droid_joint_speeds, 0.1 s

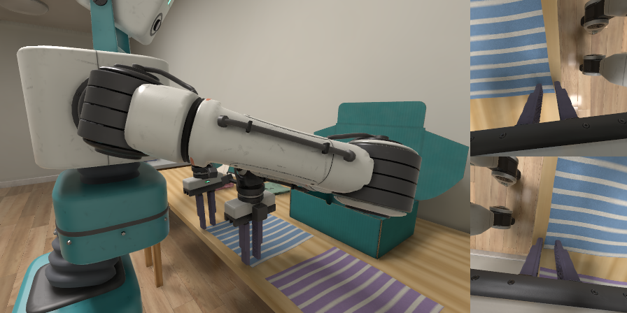R joints 73 36 -97 123 -113 82 -5, 339 -101 23, 5 3 -100, 100 6 5, 26. L joints 71 42 -96 128 -116 82 4, 323 126 23, 6 -4 -100, -99 -9 -5, 26. Torso joints 374. Base. Camera 3 -558 405, 52 83 -20, 85 -53 0

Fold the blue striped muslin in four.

[-0.04, -0.02, -0.03, -0.03, -0.05, -0.03, 0.00, 0.80, -0.04, 0.00, -0.03, -0.03, -0.06, -0.04, -0.01, 0.80, 0.000, 0.000, 0.000, 0.00]
